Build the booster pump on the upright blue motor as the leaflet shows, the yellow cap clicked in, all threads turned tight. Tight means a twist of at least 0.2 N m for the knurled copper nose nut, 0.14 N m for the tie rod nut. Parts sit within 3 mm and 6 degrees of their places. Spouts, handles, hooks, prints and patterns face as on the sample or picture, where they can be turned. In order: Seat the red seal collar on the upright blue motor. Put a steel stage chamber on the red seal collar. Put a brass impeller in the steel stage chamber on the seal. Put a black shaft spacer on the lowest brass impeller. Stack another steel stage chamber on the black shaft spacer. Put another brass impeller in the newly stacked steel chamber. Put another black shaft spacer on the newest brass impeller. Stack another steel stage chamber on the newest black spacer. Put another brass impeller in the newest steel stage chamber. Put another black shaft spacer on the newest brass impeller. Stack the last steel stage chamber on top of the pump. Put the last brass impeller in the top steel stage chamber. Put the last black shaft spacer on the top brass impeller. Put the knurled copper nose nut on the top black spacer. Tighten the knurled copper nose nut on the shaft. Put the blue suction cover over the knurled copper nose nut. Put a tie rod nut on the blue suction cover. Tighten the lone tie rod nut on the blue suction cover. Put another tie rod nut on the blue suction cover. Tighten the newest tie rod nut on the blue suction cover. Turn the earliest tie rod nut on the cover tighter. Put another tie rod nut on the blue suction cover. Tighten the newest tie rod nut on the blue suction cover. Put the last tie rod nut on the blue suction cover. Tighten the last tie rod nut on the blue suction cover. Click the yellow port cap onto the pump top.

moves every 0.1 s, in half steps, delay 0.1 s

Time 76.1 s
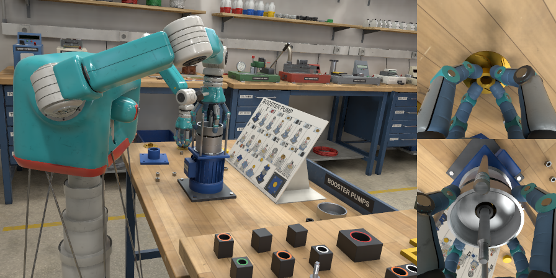C516 R505570536500600500467500594077t500453623i545500623m500544623r455500623e487506467 L482620647500600500593500536017t500514623i515500623m500484623r486500623e434520675

Rt500501500i500500501m500500501r500500501 Li482500490r519500489
Rt500499500i501500500m500502500r499500500 Lt500487493
Rt500497500i502500500m500503500r498500500
Rt500496500i503500500m500503500r497500500
Rt500493500i507500500m500508500r493500500
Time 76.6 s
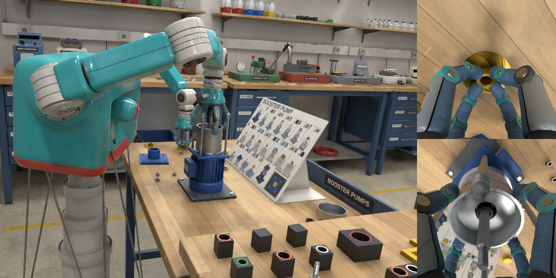C516 R505571536500600500467500594084t500450623i548500623m500547623r452500623e487507467 L482620647500600500593500536016t500514622i515500622m500485622r486500623e434520675

Rt500496500m500507500r494500500
hold
hold
hold
R498468501 L503472490
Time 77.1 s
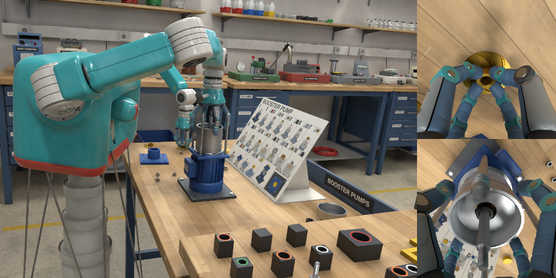C516 R505571536500600500467500594094t500446623i553500623m500554623r446500623e487507467 L482620647500600500593500536016t500514622i515500622m500485622r486500623e434520675

R498438501 L505446476
R499410498e481458501 L508428456
R499400492t500505500i496500500m500496500r504500500e478454498 L513420441
R499410466t500513500i488500500m500488500r512500500e480460472 L516418429
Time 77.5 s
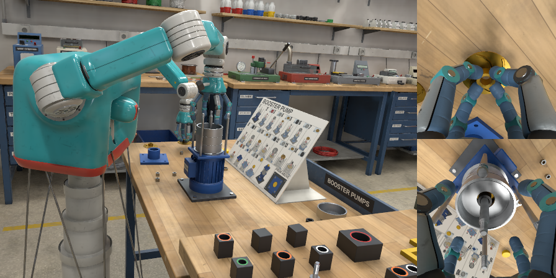C516 R505560536500600500467500594094t500446623i554500623m500554623r446500623e485502467 L483611642500600500593499536015t500514622i515500622m500485622r486500623e432518675

R498434432e485472437 L516422422
R498468406i488500500m500488500r512500500e489486414 L517424420
R498496395i488500500m500488500r512500500e488500401 L519426419
R499518392t500506500i488500500m500488500r512500500e487510399 L518430417e567480479
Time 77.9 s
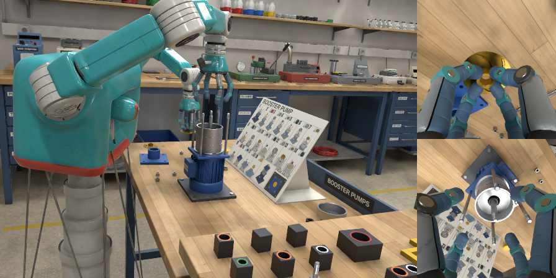C516 R505546520501600500467500594069t500459624i541500623m500542623r459500623e481495449 L487592624500600501594499535015t500514622i515500622m500485622r486500623e441516673

R500530394t500512500i488500500m500488500r512500500e482516404 L517432415498502501500
R499538397t500512500i492500500m500489500r511500500 L518432413
R498544401i494500500m500494500r505500500 L518434413
R498552406t500506500i496500500m500496500r504500500 L518436413
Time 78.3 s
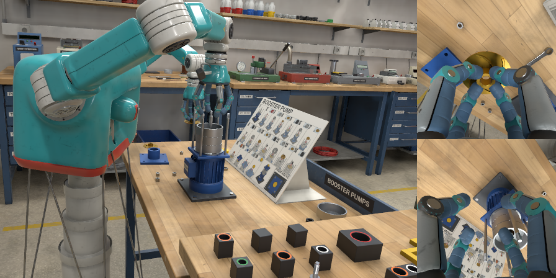C516 R505552500501600500467500594048t500469624i530500623m500530623r470500623e477498433 L491579608500600500594500534015t500514622i515500622m500485622r486500623e454512668

R498556406t500505498i493500498m500494498r506500498 L517436411e571460441
R498560410t500501500i499500500m500499500r501500500 L519438410e566458434
R497566415t500501500i499500500r501500500 L519440408e562460429
R496570417r499500501 L519444408e556464425
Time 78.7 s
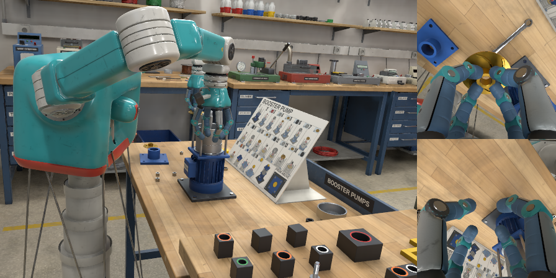C516 R505565480501600500467500594036t500475623i524500623m500524623r476500622e471506416 L495566588500600501594500534015t500514622i515500622m500485622r486500623e469503655

R498572421 L519446408e550466421
R498578425 L519446408498502501500e544468417
R496582428 L520448406
R498584432 L519454404
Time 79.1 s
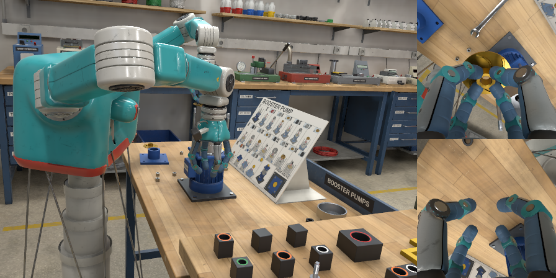C516 R505582462500600500467500594038t500475623i525500623m500526623r475500623e464514404 L499554568500600500594500534015t500514622i515500622m500485622r486500623e481496637

R498586436e482534477 L518462402
R497588441 L520474401
R498582447 L519490408
R499568460 L512512435
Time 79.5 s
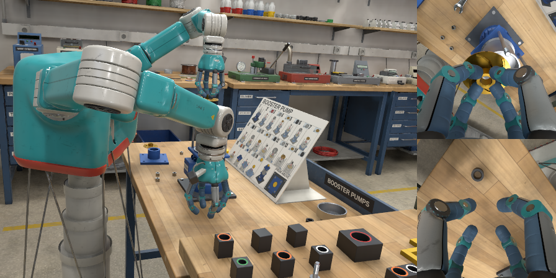C516 R505604447500600500467500594038t500475623i525500623m500526623r475500623e458524397 L504546544500600500594500533015t500514622i515500622m500485622r486500623e489492612

R499550472 L506528463
R499524487 L502520488
L499504498
R497496499
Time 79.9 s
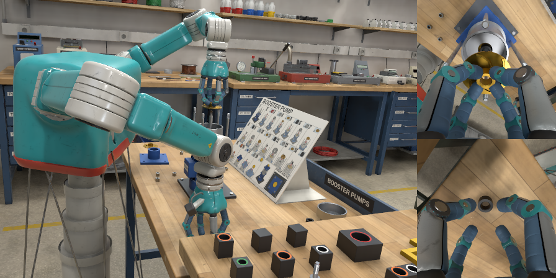C516 R505613441500600500467500594038t500475623i525500623m500526623r475500623e458528396 L506550536500600500594500533015t500514622i515500622m500485622r486500623e491494607

hold
L498498501
hold
hold
L496498502
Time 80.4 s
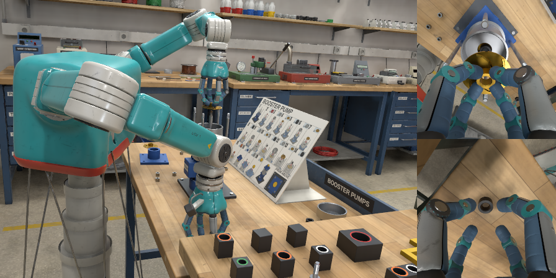C516 R505613441501600500467500594038t500475623i525500623m500526623r475500623e458528396 L506551537500600500594500533015t500514622i515500622m500485622r486500623e491494607

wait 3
R500520500 L498506501
R503540501t500504500i496500500m500495500r505500500 L498516501500502500500
R502538499501500502500t500512500i488500500m500488500r513500500 L498520501
R500526500t500512500i488500500m500487500 L497518499
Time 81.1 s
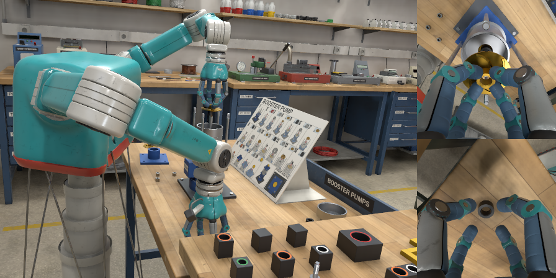C516 R505619441500600500467500594034t500477623i524500623m500524623r476500624e460531397 L506553537500600500595500533015t500514622i515500622m500485622r486500623e492495607

R498512501t500509500 L496516500
Rt500505498i493500497m500492497r508500497 L496520502
R497498499t500508495i487500493m500486492r513500492 L498532501
Rt500513491i481500488m500480487r520500487 L499542498
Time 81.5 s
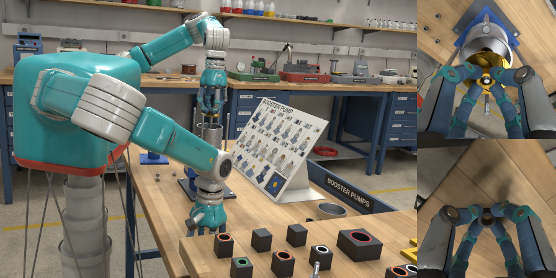C516 R505621441500600500467500594018t500485624i516500624m500516624r485500624e460532397 L506558537500600500595500533015t500514622i515500622m500485622r486500623e493496607

Rt500513492m500481488r519500488 L498546501
Rt500512493m500482489r518500489 L496540502
Rm500482490r517500490 L496528502i482501490r518501490
L498516501t500491496i487501493m500514493r514501493
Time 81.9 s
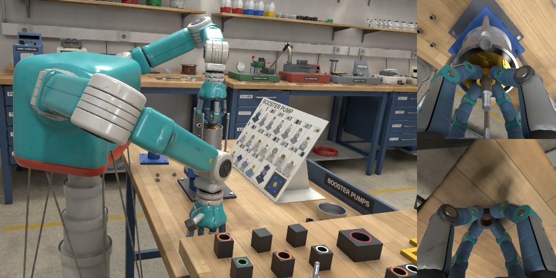C516 R505621441500600500467500594015t500486622i515500622m500515623r486500622e460532397 L506567537500600500594500533015t500514622i515500622m500485622r486500623e495500607

L498506501t500497499i495500498m500505498r505500498
Lt500501500i501500500m500499500r499500500
Lt500502500i502500500m500498500r498500500
Lt500503500i503500500m500497500r497500500
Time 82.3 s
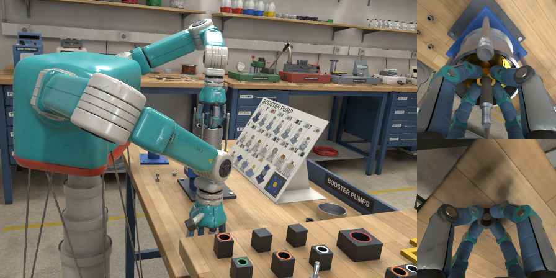C516 R505621441500600500467500594015t500486622i515500622m500515623r486500622e460532397 L506570537500600500595500533018t500515623i516500623m500484623r485500623e496502606

L497496499t500504500i504500500m500496500r496500500
Lt500506500i506500500m500494500r494500500
Li504500500m500496500
L498496501
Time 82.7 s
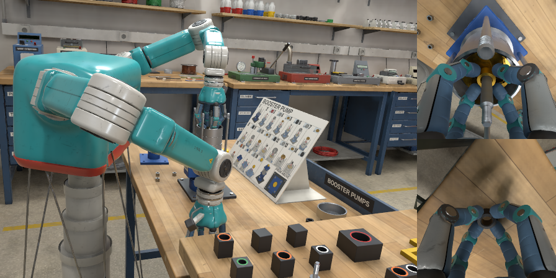C516 R505621441500600500467500594015t500486622i515500622m500515623r486500622e460532397 L506570537500600500594500533028t500520623i520500622m500479623r480500623e496502606

Li501500501
hold
hold
L498496501
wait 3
R499474513 L498470501
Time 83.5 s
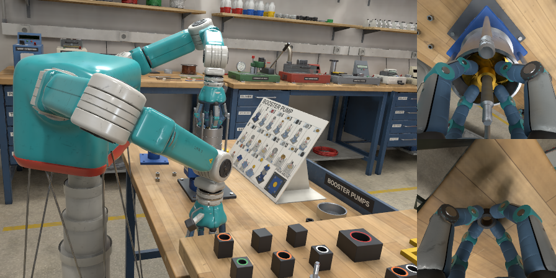C516 R505621441500600500467500594015t500486622i515500622m500515623r486500622e460532397 L506569537500600500594500533031t500522623i522500623m500478623r477500623e496501607

R500450530e508474510 L500438500t500504500i504500500m500496500r497500500e484470502
R499430550 L500412504
R498422564 L497402514r497500500
R500418569 L494424550
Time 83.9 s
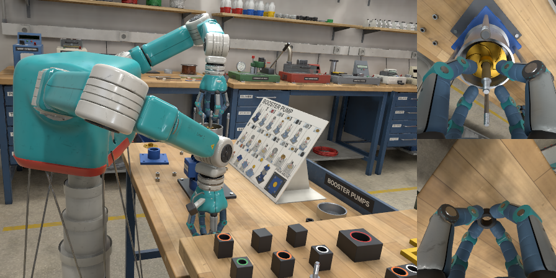C516 R505612447500600500467500594015t500486622i515500622m500515623r486500622e462528399 L506558537500600500594500533036t500525623i524500623m500476623r476500623e493496607

R500416574 L491454588
R500418578 L486478609
R500420578e533462545 L485490612502500499500
R501422575e533460549 L486496609
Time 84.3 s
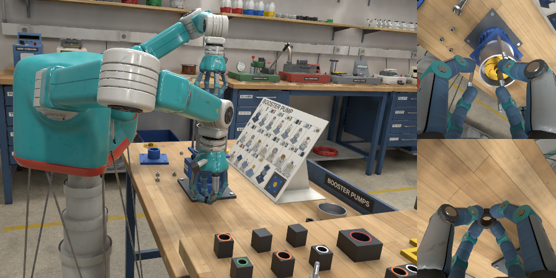C516 R505595463500600500467500594015t500486622i515500622m500515623r486500622e467521405 L504547553500600499595500533039t500526623i526500623m500474623r474500623e486493623

R499422576e529458551 L489498604
R498422581e529460555 L490498586
R500426580 L492498559
R500426580 L495496530
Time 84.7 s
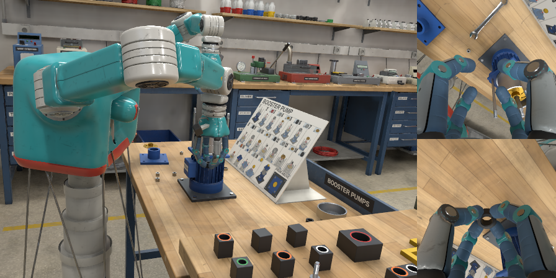C516 R505578480500600500467500594015t500486622i515500622m500515623r486500622e474512416 L502547575500600500595500533039t500526623i526500623m500474623r474500623e476496643

R500426580i483499490r517499490
R499428582
R499430582
R498434585e513464579
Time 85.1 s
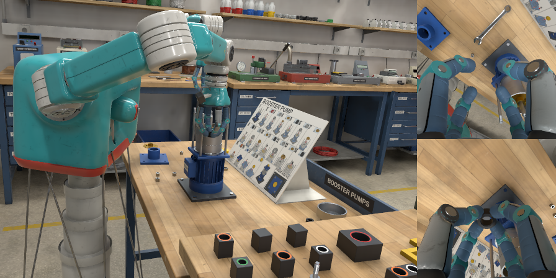C516 R506563498500600500467500594015t500486622i515500622m500515623r486500622e480505431 L501547579500600500595500533039t500526623i526500623m500474623r474500623e474497646

R500436589i483499491r517499491
R499440591499500498500i483499491r517499491
R499450593i483499490r517499490 L498498501
R500474595i483499490r517499490e504490594
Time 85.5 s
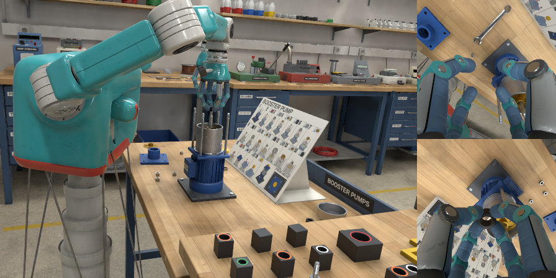C516 R506548520500600499467500594015t500486622i515500622m500515623r486500623e483497454 L501547579500600500595500533039t500526623i526500623m500474623r474500623e474497646

R498498590i483499490r517499490e503500587
R498522559i483499490r517499490e505512554
R500536526i483499491r517499491e508518520
R499526507i483499491r517499491
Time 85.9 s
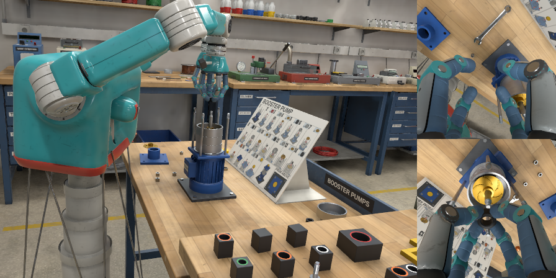C516 R506548535500600499467501594015t500486622i515500622m500515623r486500622e483498467 L501547579500600500595500533039t500526623i526500623m500474623r474500623e474497646

R498508501i483499491r517499491
Ri483499490r517498490
Ri483498490r517498490
Ri483498490r517498490
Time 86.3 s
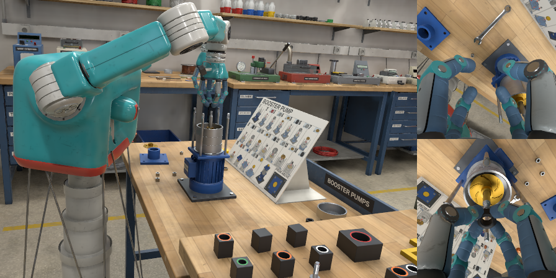C516 R506552536500600500467500594015t500486622i515500622m500515623r486500623e484499467 L501547579500600500595500533039t500526623i526500623m500474623r474500623e474497646

Ri483498491r517498491
R497504499i483498491r517498491
R497516499i483498491r517498491
R497522499i483498490r517498490
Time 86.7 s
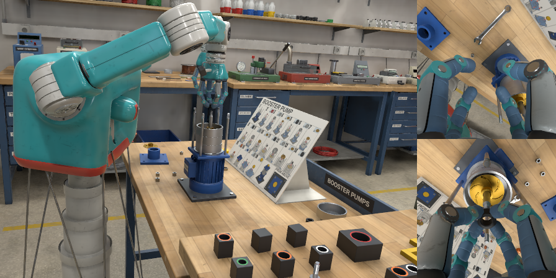C516 R506553536500600500467500594015t500486622i515500622m500515623r486500623e484500467 L501547579500600500595500533039t500526623i526500623m500474623r474500623e474497646

R498522501i483498490r517498490
R498522501i483498490r517498490
R497522499i483498491r517498491
R497528499i483498491r517498491
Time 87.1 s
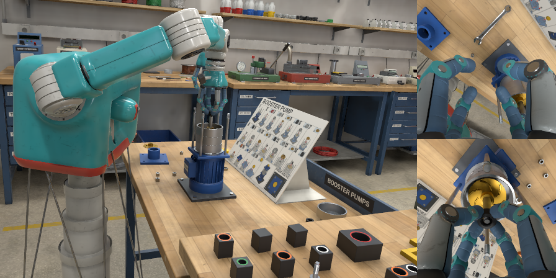C516 R506558536500600500467500594015t500486622i515500622m500515623r486500622e486502467 L501547579500600500595500533039t500526623i526500623m500474623r474500623e474497646

R498540501i483498490r517498490
R498542501i483498490r517498490e506516500
R498528501i483498490r517498490e503508501
R496512500t500506497i491499496m500490495r509499496
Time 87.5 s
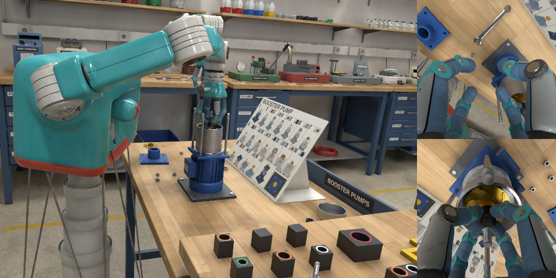C516 R506567536500600500467500594015t500486622i515500622m500515623r486500622e487506467 L501547579500600500595500533039t500526623i526500623m500474623r474500623e474497646

Rt500499500i500500501m500499500r500500501
Rt500499500i501500500m500501500r499500500
R500496500t500497500i503500500m500503500r498500500
Rt500497499i504500499m500503499r497500499
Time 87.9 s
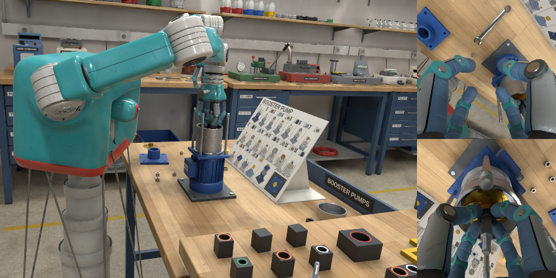C516 R505568536500600500467500594019t500484623i516500623m500516623r484500623e487506467 L501547579500600500595500533039t500526623i526500623m500474623r474500623e474497646

Rt500494500i506500500m500506500r494500500
Rr494500500
hold
hold
